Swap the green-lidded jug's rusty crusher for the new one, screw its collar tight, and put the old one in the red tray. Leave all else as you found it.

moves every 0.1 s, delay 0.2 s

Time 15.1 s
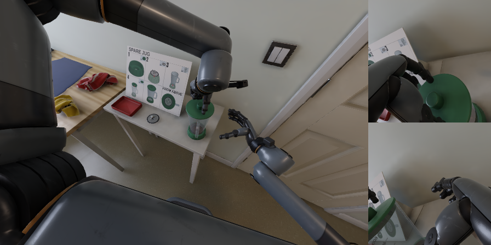C553 R545611333413526542543500590096t517474616i530619616m506620617r481620613e608600208 L516593343497600497506497400045t517496624i527413626m506456573r487460565e438503315

L500500501500543499500
L499500502500533499500
L500505501499519499500
L500510501
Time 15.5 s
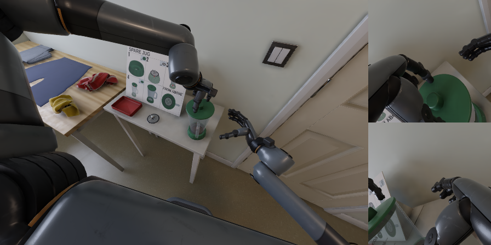C553 R545611333413526542543500590096t517474616i530619616m506620617r481620613e608600208 L516593342497600498437496422045t517496624i527413626m506456573r487460565e420510312

L500512500
L500509500499498500500
L499507500499488500500e510492501
L499507500499476501500e517488503
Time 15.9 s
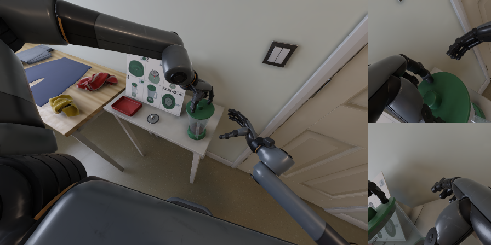C553 R545611333413526542543500590096t517474616i530619616m506620617r481620613e608600208 L516596342498600497425497434045t517496624i527413626m506456573r487460565e417514313

L499506501499463502500e524493508
L499506501499452502500
L499506501499445502500
L498506500499442502500
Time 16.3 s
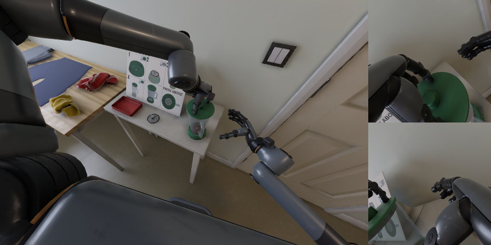C553 R545611334413526542543500590096t517474616i530619616m506620617r481620613e608600208 L516596343499600497449497414045t516496624i527412625m506456573r487460565e422511314

L498506500499441502500
L498506500498441502500e556502508
L498506499498441502500i500501500e552505505
L498506499498441502500e544513505
